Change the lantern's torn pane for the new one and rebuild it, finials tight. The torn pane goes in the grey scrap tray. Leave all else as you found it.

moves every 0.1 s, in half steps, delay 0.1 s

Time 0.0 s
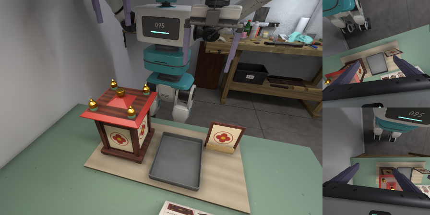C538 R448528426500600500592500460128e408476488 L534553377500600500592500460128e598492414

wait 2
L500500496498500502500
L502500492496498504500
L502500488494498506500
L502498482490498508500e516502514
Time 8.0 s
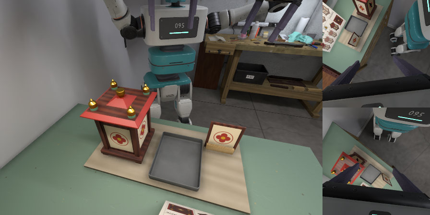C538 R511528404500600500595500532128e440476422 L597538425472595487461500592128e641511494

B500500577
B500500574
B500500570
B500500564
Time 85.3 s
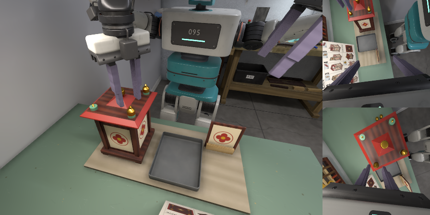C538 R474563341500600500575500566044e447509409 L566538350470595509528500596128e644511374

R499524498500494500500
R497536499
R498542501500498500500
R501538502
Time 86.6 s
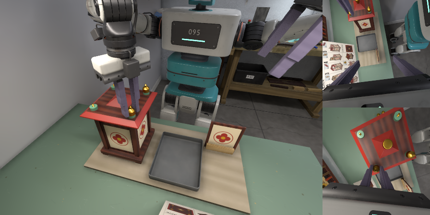C538 R474573341500600500573500568025e445514409 L566538350470595509528500596128e644511374

hold
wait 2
R500500500500452500500
R500500500500402500500
R500500500500384500500
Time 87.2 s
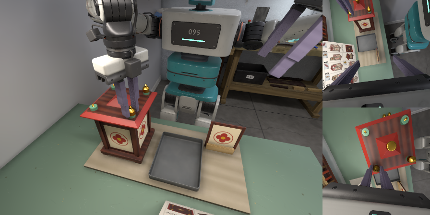C538 R474573340500600500554500584025e444514409 L566538350470595509528500596128e644511374

R500500500502382499500
R500500500502382499500
R500500500500382500500
R500500500501380502500
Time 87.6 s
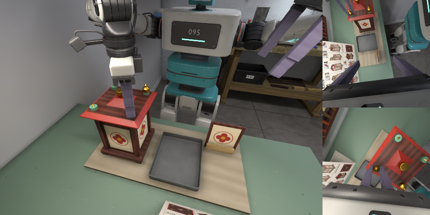C538 R474573340500600500459500591025e444517408 L566538350470595509528500596128e644511374

R500500500501380502500
R499500503501382502500
R499500503501382502504
R499500503501380502500
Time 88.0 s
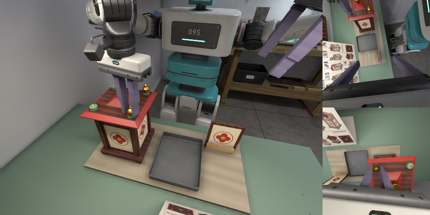C538 R474573340500600500403500525025e443519408 L566538350470595509528500596128e644511374

R498500501501380502500
R498500501501382502500e502498499
R498500501501382502500
R498500501501382502500
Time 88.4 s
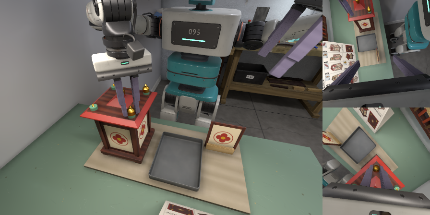C538 R474573340501600500420500440025e443520408 L566538350470595509528500596128e644511374

R498500501501380502500
R498500501501380502500
R498500501501382502500
R498500501500382500500
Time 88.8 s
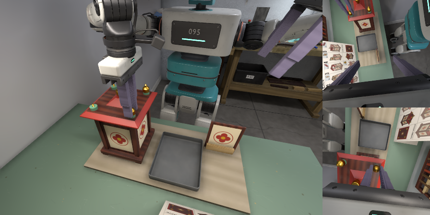C538 R474573340500600500497500400025e444521407 L566538350470595509528500596128e644511374

R498500501500382500500
R498500501500382500500
R497500499500380500500
R497500499500380500500
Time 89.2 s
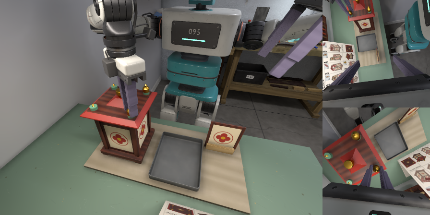C538 R474573341500600500576500435025e443522407 L566538350470595509528500596128e644511374

R497500499500388500510
R499500498500420500508
R500500500500462500500
R499500498500516500500
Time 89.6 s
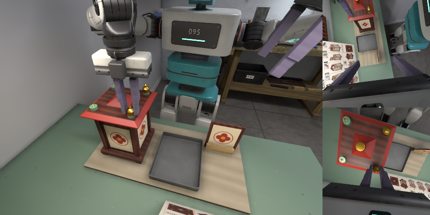C538 R474573341500600500599500489031e443523407 L566538350470595509528500596128e644511374

R500500500500560500500
R502500499498592501500
R500500500498610501500
R500500500500618500500
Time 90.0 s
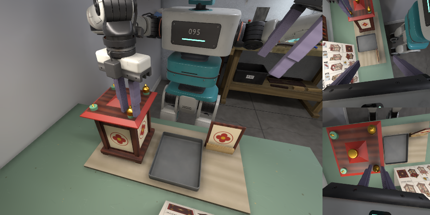C538 R474573340500600500575500433033e443523407 L566538350470595509528500596128e644511374

R500500500500620500500
R500500500500618500500
R500500500499618498500e499488503
R500500500499618498500
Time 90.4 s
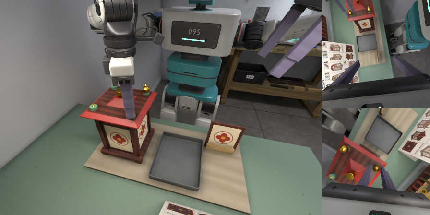C538 R474573340500600500495500400033e444521407 L566538350470595509528500596128e644511374

R500500500500620500500
R500500500500620500500
R500500500498618501500
R498500501498618501500
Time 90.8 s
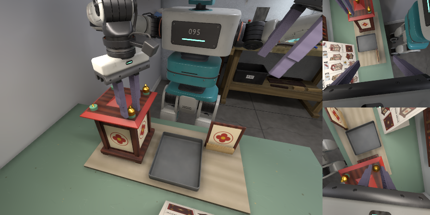C538 R474573340500600500425500433033e444520407 L566538350470595509528500596128e644511374

R501500502499618498500
R500500500499618498500
R500500500500618500500
R500500500500620500500
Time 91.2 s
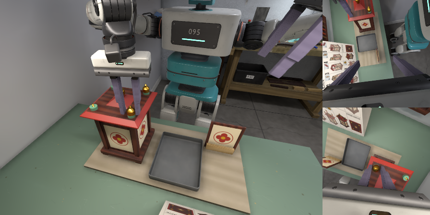C538 R474573341500600500404500527033e443519408 L566538350470595509528500596128e644511374

R502498499500620500500
R500498500500618500500
R500500500500618500500
R500502500500618500500
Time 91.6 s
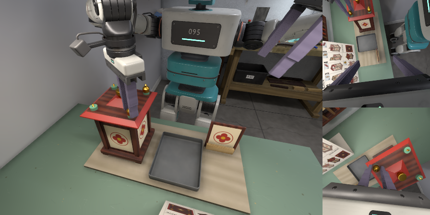C538 R474573340500600500461500592033e444517408 L566538350470595509528500596128e644511374

R500500500500618500500e503484505
R500500500500618500500
R500498500500612500486
R500500500500580500500
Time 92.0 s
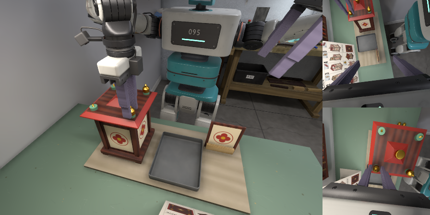C538 R474573340500600500545500589033e444514409 L566538350470595509528500596128e644511374

R500500500500540500500
R500500500500486500500
R500500500500440500500
R500500500500406500500
